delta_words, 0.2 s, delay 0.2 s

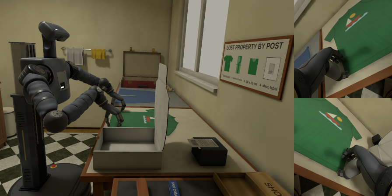R -178 423 1062, 0 100 0, 100 0 6, 42, tips 15 18 124, 21 75 125, 4 75 125, -12 76 122, -27 78 109. L -197 423 1359, 0 100 0, -100 0 -7, 41, tips 15 -18 124, 21 -74 125, 4 -75 125, -12 -76 122, -28 -78 109. Base. Camera 442, 1 23 97, 100 -5 0

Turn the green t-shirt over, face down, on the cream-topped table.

R down 3 open 1t500500500i500500500m500500500r500500500l500500500 L right 1 down 2 open 1t500500500i500501500m500500500r500500500l500499500 B500500500
